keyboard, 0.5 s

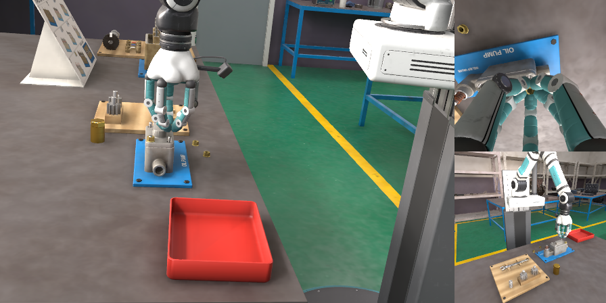R -83 329 1017, -1 100 0, -84 0 -53, 9, tips 0 -12 147, 12 -4 146, 7 10 146, -7 11 147, -12 -4 147. Camera 441, 3 35 94, 100 -9 0

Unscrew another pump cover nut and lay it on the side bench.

> a1 r12 x9 thumb 0 1 -1 index -1 0 -1 middle -1 -1 -1 ring 1 -1 -2 little 2 0 -1
